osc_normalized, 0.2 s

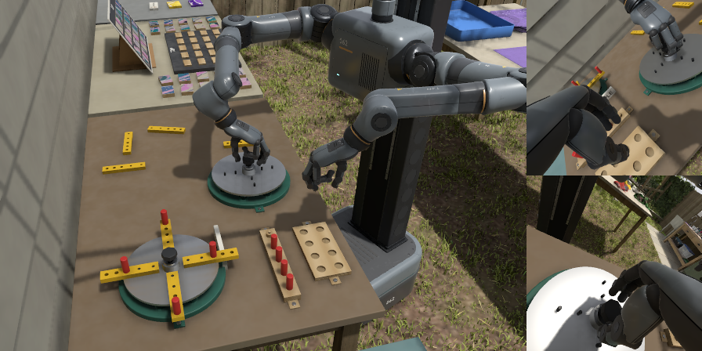R 527 -15 88, 1 -1 -100, -74 67 -1, 47, tips 17 15 123, 26 78 125, 6 79 124, -13 41 66. L 502 279 165, 0 0 -100, -82 57 0, 33, tips 17 -22 124, 26 -72 125, 6 -71 125, -13 -40 66. Base. Camera 1182 962 871, -48 -66 -58, -81 59 0

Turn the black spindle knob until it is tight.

[0.007, 0.002, 0.000, -0.005, 0.022, 0.653, 0.01, 0.000, 0.000, 0.000, 0.000, 0.000, 0.000, 0.000, 0.000, 0.000, 0.000, 0.000, 0.000, 0.000, 0.000, 0.000, 0.000, 0.000, 0.000, 0.31, 0.000, 0.000, 0.000, 0.000, 0.000, 0.000, 0.000, 0.000, 0.000, 0.000, 0.000, 0.000, 0.000, 0.000, 0.000]
